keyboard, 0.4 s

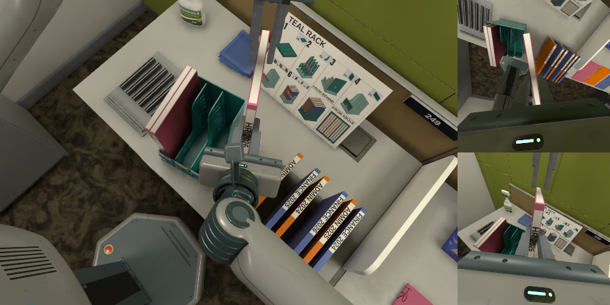R 40 584 220, 15 57 80, 98 0 -19, 18. L 62 513 334, -6 94 -34, 98 0 -19, 22. Camera 1139, 0 96 27, 100 0 0

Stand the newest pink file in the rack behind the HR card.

R> x18 L> a1 f14 s4 z8
